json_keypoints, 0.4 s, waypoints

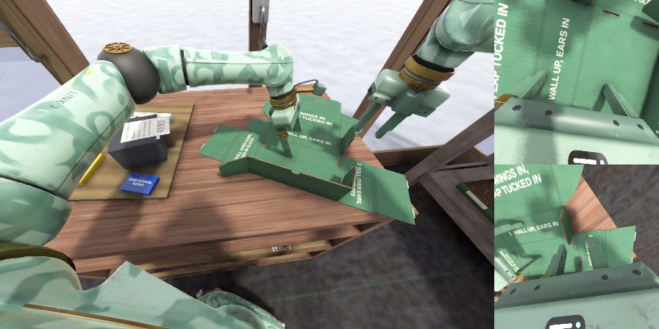R 639 -137 105, 0 10 -99, -1 -99 -10, 40. L 631 30 18, 0 -41 -91, -100 1 0, 110. Base. Camera 237 28 373, 56 22 -80, 37 -93 0
{"right": {"points": [639.0, -149.1, 223.9, 639.6, -106.8, 107.7, 639.2, -166.2, 101.5]}, "left": {"points": [632.0, 79.2, 127.0, 566.5, 30.6, 17.6, 696.4, 28.8, 17.8]}, "base": [0.0, 0.0, 0.000]}

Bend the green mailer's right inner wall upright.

{"right": {"points": [598.9, -241.3, 194.7, 597.7, -192.2, 81.2, 597.6, -251.1, 71.4]}, "left": {"points": [631.3, 77.5, 116.1, 566.7, 29.1, 6.1, 696.7, 27.5, 7.3]}}
